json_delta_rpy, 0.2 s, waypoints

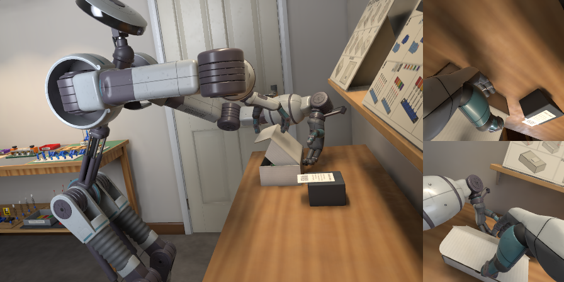R 611 195 200, 4 27 -96, 100 -6 3, 81, tips 21 0 154, 30 101 155, 6 103 154. L 750 180 95, -35 -92 -18, 10 -22 97, 69, tips 21 -13 153, 30 -102 155, 6 -102 155. Base. Camera 706 -1168 495, -24 94 -23, 97 22 -13

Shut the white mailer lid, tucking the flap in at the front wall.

{"right": {"position": {"x": -4.0, "y": 0.9, "z": -13.9}, "rotation": {"roll": -0.1, "pitch": -2.8, "yaw": 0.0}, "grip": 0.64, "thumb": {"thumb_x": 0.0, "thumb_y": 7.0, "thumb_z": 0.0}, "index": {"index_x": 0.2, "index_y": 1.0, "index_z": 0.0}, "middle": {"middle_x": 0.0, "middle_y": -0.6, "middle_z": 0.0}}, "left": {"position": {"x": -0.1, "y": 0.3, "z": -0.1}, "thumb": {"thumb_x": 0.0, "thumb_y": 0.0, "thumb_z": 0.1}, "index": {"index_x": 0.0, "index_y": -0.2, "index_z": 0.0}, "middle": {"middle_x": -0.1, "middle_y": 0.0, "middle_z": 0.0}}, "base": {"forward": -0.2, "left": 0.2, "turn_left": 0.0}}
